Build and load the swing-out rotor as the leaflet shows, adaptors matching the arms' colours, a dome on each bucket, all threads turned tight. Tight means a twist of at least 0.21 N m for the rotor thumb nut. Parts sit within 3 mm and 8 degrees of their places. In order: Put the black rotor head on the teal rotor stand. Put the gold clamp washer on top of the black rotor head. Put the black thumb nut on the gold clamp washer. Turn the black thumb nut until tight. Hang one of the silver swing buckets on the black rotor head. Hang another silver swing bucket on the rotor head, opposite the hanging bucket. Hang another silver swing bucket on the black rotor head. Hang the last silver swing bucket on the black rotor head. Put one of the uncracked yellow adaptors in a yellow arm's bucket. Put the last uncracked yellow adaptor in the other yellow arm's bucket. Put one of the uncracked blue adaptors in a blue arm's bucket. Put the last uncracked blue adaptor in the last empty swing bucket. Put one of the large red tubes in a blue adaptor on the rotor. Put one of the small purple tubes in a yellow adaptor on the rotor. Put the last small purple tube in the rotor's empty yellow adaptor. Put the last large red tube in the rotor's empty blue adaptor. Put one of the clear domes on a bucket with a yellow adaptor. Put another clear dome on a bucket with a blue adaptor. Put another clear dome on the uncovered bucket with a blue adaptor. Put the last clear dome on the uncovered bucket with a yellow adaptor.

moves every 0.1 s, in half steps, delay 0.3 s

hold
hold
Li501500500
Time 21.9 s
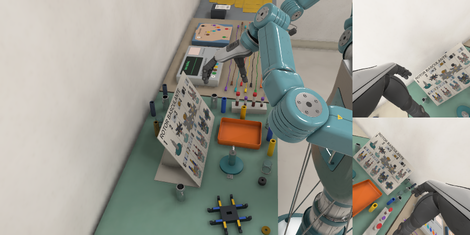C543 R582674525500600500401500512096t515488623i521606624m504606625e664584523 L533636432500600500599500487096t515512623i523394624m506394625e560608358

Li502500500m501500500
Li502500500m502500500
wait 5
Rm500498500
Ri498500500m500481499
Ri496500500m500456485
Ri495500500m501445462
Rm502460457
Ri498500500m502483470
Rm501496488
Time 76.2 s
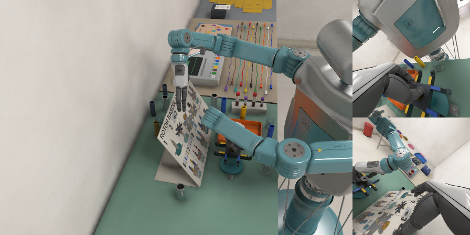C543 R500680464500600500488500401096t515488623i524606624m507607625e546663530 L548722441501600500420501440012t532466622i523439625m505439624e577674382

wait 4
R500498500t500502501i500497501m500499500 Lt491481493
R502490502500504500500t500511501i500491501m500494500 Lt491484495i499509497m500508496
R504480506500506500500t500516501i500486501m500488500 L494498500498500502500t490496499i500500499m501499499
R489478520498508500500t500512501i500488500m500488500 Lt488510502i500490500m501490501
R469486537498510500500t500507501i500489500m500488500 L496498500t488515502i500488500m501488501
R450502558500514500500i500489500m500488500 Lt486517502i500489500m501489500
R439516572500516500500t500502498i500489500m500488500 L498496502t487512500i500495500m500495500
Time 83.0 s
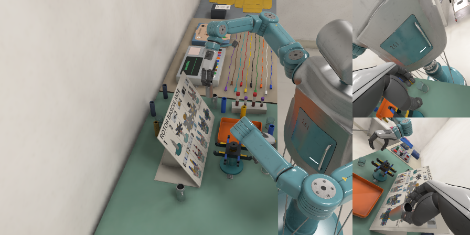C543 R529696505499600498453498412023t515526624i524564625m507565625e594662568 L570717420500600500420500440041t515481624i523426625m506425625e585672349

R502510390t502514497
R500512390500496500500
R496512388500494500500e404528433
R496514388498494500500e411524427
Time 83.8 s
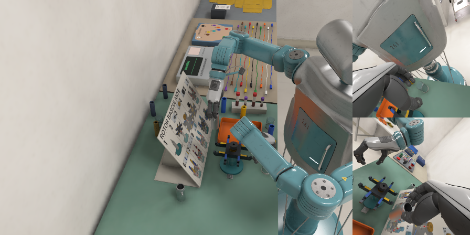C543 R530701458500600497460497408023t515526624i524564625m507565625e558675546 L570717420500600500420500440041t515481624i523426625m506425625e585672349

R509516476
R504506492
hold
hold
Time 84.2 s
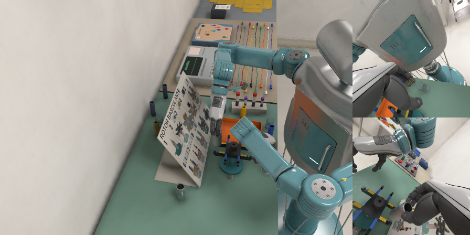C543 R532706444499600497463497407023t515526624i524564625m507565625e551678536 L570717420500600500420500440041t515481624i523426625m506425625e585672349

hold
R502502502502500504500
R502508502504502506500
R502526500
R500542500502500502500
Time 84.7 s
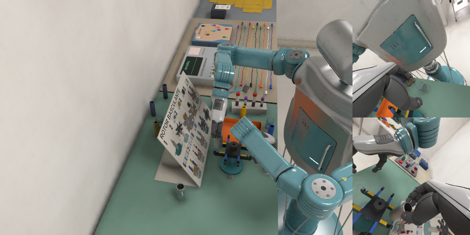C543 R532706444499600497463497407023t515526624i524564625m507565625e551678536 L570717420500600500420500440041t515481624i523426625m506425625e585672349

R500554500
R500558500
R500552500
R500542500
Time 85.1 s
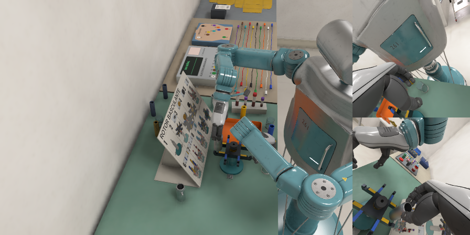C543 R532712444496600499463498407023t515526624i524564625m507565625e552681537 L570717420500600500420500440041t515481624i523426625m506425625e585672349

R500532500
R500524500
R500512500
R500504500
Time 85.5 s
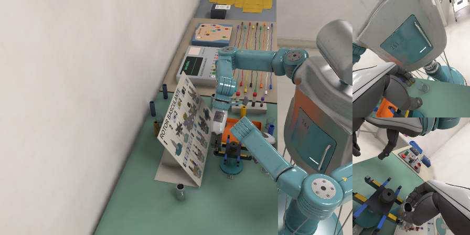C543 R532722444496600499463498407023t516526624i524564625m507565625e553685538 L570717420500600500420500440041t515481624i523426625m506425625e585672349

hold
hold
hold
Rt501507499i500497500m499496499
Rt500499500i500499500m500499500
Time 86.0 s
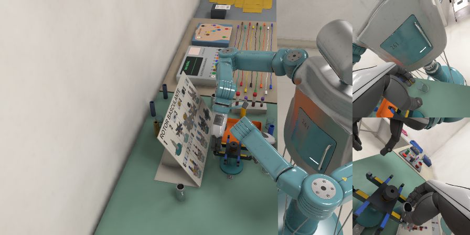C543 R532725444496600499463498407023t516526625i524564625m507565625e553686538 L570717420500600500420500440041t515481624i523426625m506425625e585672349

R500498500500498500500i500501500m500501500
R500496500t500499500i500502500m500502500
R500482500t500499500i500502500m500503500
R500466500t500498500i500503500m500503500
R500458500t500495500i500506500m500506500
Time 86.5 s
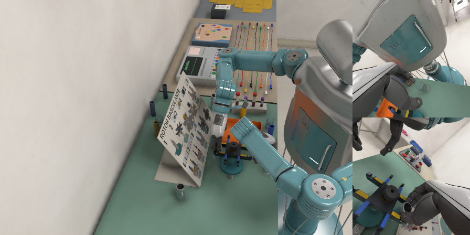C543 R532725444496600499464498407026t516524625i524565626m507565626e553686538 L570717420500600500420500440041t515481624i523426625m506425625e585672349

R502462500t500497500
R500474500
R500490500t499500500
hold
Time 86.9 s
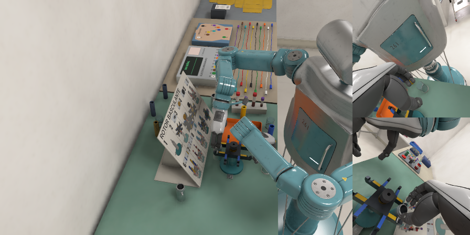C543 R532718444496600499464498407034t516521625i524570626m507571626e552683537 L570717420500600500420500440041t515481624i523426625m506425625e585672349

hold
hold
B500500499
B500501493
B500501481
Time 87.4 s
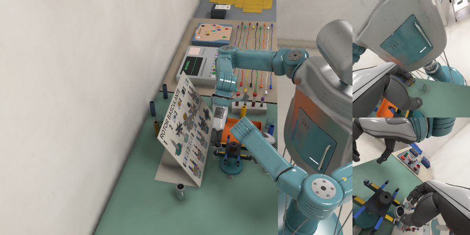C543 R532716444496600499464498407037t515521625i524572626m507573626e552683537 L570717420500600500420500440041t515481624i523426625m506425625e585672349

B500501467
B500501455
B501501444
B501501436
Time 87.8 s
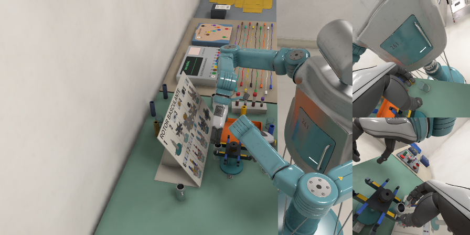C543 R533716450496600500459498409037t515521625i524572626m507573626e557683542 L569717424500600500417500445041t515481624i523426625m506425625e580672352

B501501430
B500501426
B500501426
B500502429
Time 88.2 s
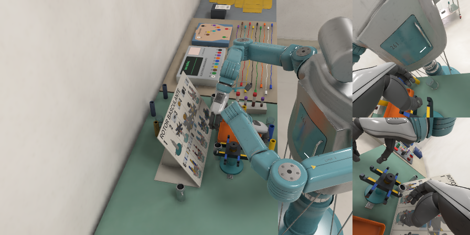C543 R535716472496600500442498418037t515521625i524572626m507573626e577683557 L566717439500600500408500461041t515481624i523426625m506425625e563672367

B501502434
B501501441
B501501450
B500501462
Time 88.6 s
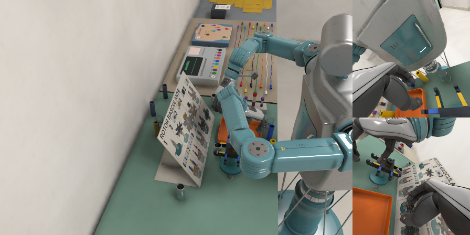C543 R544716495496600501426498433037t515521625i524572626m507573626e603683570 L567717457500600499402500482041t515481624i523426625m506425625e549672387

B500500475
B500500488
hold
hold
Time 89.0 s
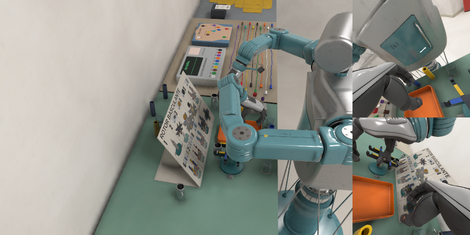C543 R551716507496600501418498442037t515521625i524572626m507573626e619683575 L570717467500600499400500494041t515481624i523426625m506425625e543672399

hold
hold
L486488487502494500500t500502500i500497500m500498500
L469474471504488500500
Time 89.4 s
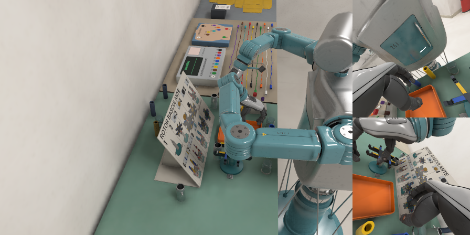C543 R551716508496600502418498443037t515521625i524572626m507573626e619683575 L570717467500600500400500495041t515481624i523426625m506425625e542672400

L446468452506480500500
L430472438506476500500
L419484427506474500500e505494406
L417496425506476500500e509496412
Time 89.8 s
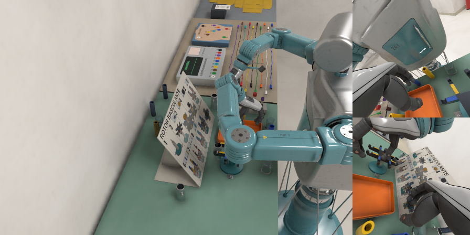C543 R551716508496600501418498443037t515521625i524572626m507573626e620683575 L564713462500600502401500487044t515483624i523423625m506424625e541671391

L417502423504478500500e513500421
L417506425504478500500e515506429
L417510425504480502500e518506437
L417512425504480502500e518506445
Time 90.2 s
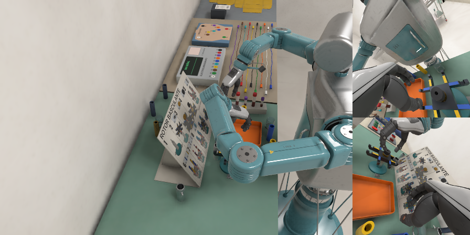C543 R551716508496600501418498443037t515521625i524572626m507573626e620683575 L547711447500600507405502470045t515483624i523423625m506423625e543670373

L417514425504480502500e516504455
L417516425504480502500
L417518427504482502500
L417522429504482502500
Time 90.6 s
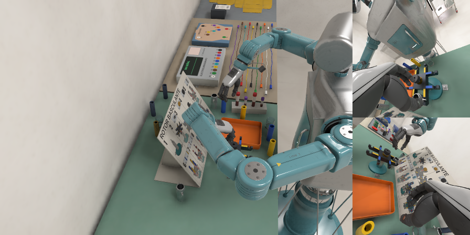C543 R551716508496600501418498443037t515521625i524572626m507573626e620683575 L529714431498599510410503456045t515483624i523423625m506423625e547672362

L417528429504482504500
L417530431502480504500
L422536433502480504500
L428544439504482504500e489508524
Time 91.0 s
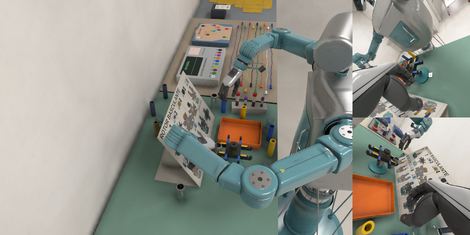C543 R551716508496600502418498443037t515521625i524572626m507573626e620683575 L512718416495599514417504444045t515483624i523423625m506423625e548674358

L442544450502484504500
L459536465500488504500
L477522483500494502500
hold
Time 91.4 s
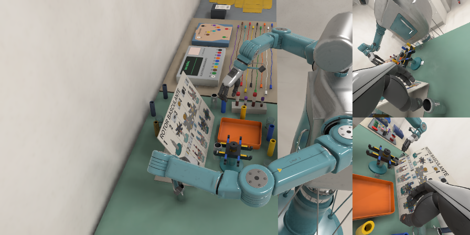C543 R551716508496600502418498443037t515521625i524572626m507573626e620683575 L497726403492598515425504434045t515483624i523423625m506423625e547676363

hold
hold
hold
R501498520500512500500t500496500i500504500m500504500 L496502508
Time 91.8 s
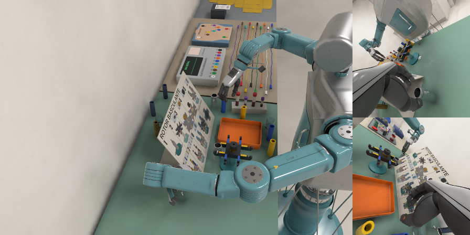C543 R551716508496600502418498443037t515521625i524572626m507573626e619683575 L494729401491598516427504432045t515483624i523423625m506423625e546677365

R499498540500524500500 L495504514t500498500i500502500m500502500
R482500553498534500500 L496512512t501497500i500501500m500501500
R460502553498538500500 L498522504t501493499i500502500m500503499
R442506552500540500500 L500530500t500496500i500504500m500504500
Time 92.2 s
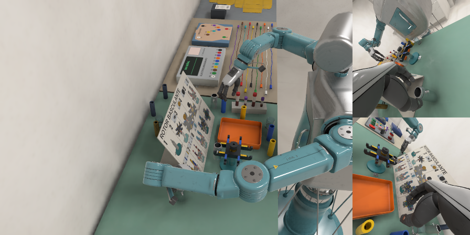C543 R551716512497600502414498449042t515518625i524575626m507576626e622682576 L494729402491598515427504432044t515483624i523423625m506424625e545677367

R432510550500540500500 L500526500t500497500m500504500
R426516551500540500500 L500516500t500498501i500504501m500504501
R424520551500540502500 Lt500497500i500504500m500504500
R422524549500540502500 Lt500497500i500505500m500505500
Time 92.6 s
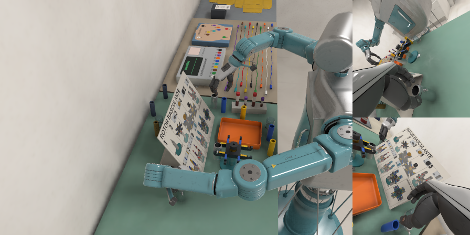C543 R541717523497600501403498475044t515517625i524576626m507577626e620683575 L494734402491598515427504432035t515478624i523427625m506428625e545680368

R420526549500540502500 Lt500496500i500506500m500505500
R418528547500540502500e449508470 Lt500501500i501500500m500505500
R415530543500538502500 Lt500499500i500501500m500501500
R415530541500538502500 Lt500493499i500503499m500501499
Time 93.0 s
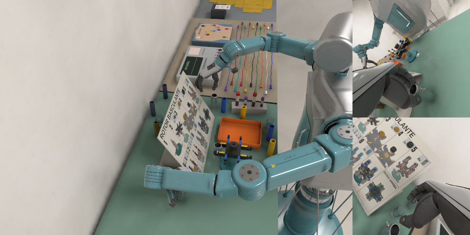C543 R524721533498600501400498504045t515517625i524576626m507577626e611686570 L494735403491598515427504432029t515476624i524432626m506433625e545680369

R421530539500540502500 Lt501488497i499506498m500503498
R433520536500538502500 Lt501490498i499505499
R449512530502532504500 L502496500t501490498i499506499m500504499
R471504519502518504500 L504478500500502500500
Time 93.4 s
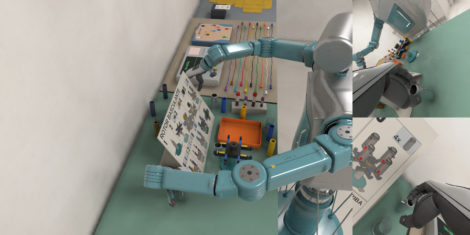C543 R508728542498600501405498531045t515517625i524576626m507577626e600688561 L494735402491598515427504432027t515475624i524432625m506434625e545680368

L510456500500504500500m500504499
L532436507500508500500t501491498i500506499m500505499e512470454
R500500500500500500500 L558428510500512500500
L579430515500516500500t501489497m499505498
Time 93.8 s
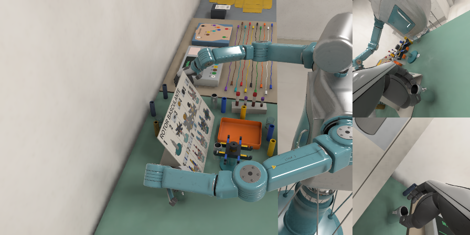C543 R500729546497600502411496545045t515517625i524576626m507577626e594688556 L495731402491598515426504433024t515473624i524434625m507435625e546678366

L589438519502516498500t501487497i499506498m499506498
L593444527502516498500
L595448529500516498500t501488497i499507498e525484459
L595448535500518498500e517478471
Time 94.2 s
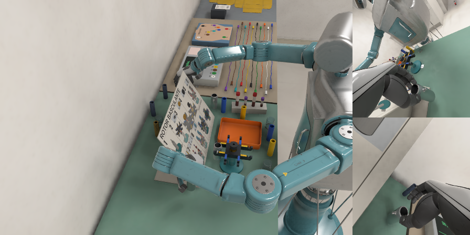C543 R500729546497600502411497545045t515517625i524576626m507577626e594688556 L507718405491598515420502440023t515473624i524434626m506436625e550674355

L594450541502518498500
L590458549502520498500
L590464555502520498500
L590480561500520498500
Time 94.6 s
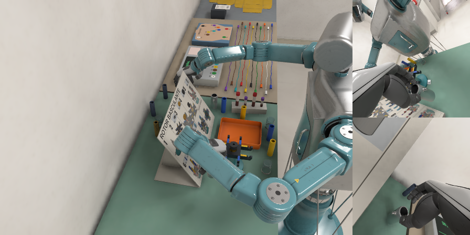C543 R501729546497600502411497545045t515517625i524576626m507577626e594688556 L529706412493598516413502451023t515473624i525434625m506436625e555669345

L590496563500520498500
L588512563502520498500e481502531
L584520561502518498500e479502537
L566520554502514498500
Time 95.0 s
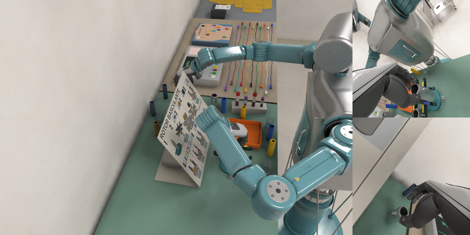C543 R500729546497600502411496545045t515517625i524576626m507577626e594688556 L547702424496599517407502464023t515473624i525434625m506436625e553669348

L546516544502512498500
L523508525
L508502510
L500500502500500500500
